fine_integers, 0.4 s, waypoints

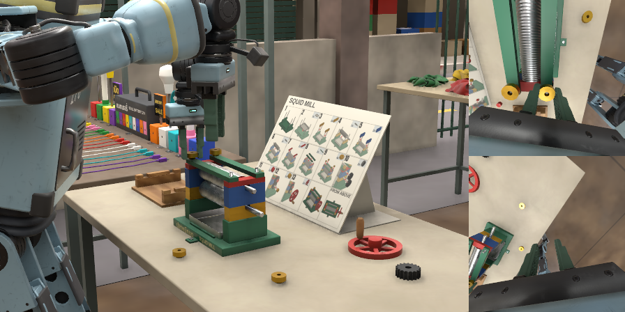R 397 -357 315, -1 0 -100, -26 -97 0, 30. L 332 68 181, 0 0 -100, -95 -30 0, 27. Base. Camera 421 -1522 544, 1 97 -23, 100 -1 -2
39674,-35690,31535,31106,-4122,-82,3047,33152,6824,18102,25300,-18606,3,2685,0,0,0

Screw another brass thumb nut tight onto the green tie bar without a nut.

39764,-35603,31432,31105,-4123,-93,3047,33366,6832,18108,25348,-18543,4,4069,4,-5,0
